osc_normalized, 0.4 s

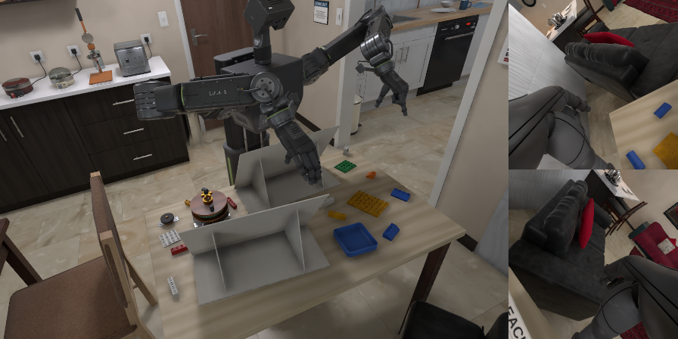R 515 -276 400, 0 0 -100, 100 0 0, 81, tips 13 -10 103, 18 89 104, 3 90 105, -11 90 102, -24 88 86. L 466 186 382, 0 0 -100, -100 0 0, 61, tips 13 11 103, 13 -89 104, 5 -37 63, -8 -33 56, -18 -33 50. Base. Camera 926 -705 817, -67 47 -57, 62 78 -8

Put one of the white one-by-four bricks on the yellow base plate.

[0.001, 0.001, 0.000, 0.000, 0.000, 0.000, -1.00, 0.000, 0.000, 0.000, 0.000, 0.000, 0.000, 0.000, 0.000, 0.000, 0.000, 0.000, 0.000, 0.000, 0.000, 0.000, 0.020, -0.228, -0.282, 0.000, -0.002, -0.397, -0.28, 0.001, -0.018, 0.002, 0.000, 0.015, 0.003, 0.005, -0.002, -0.002, 0.000, 0.001, -0.009, 0.005, 0.000, -0.001, 0.000, 0.000, 0.000]
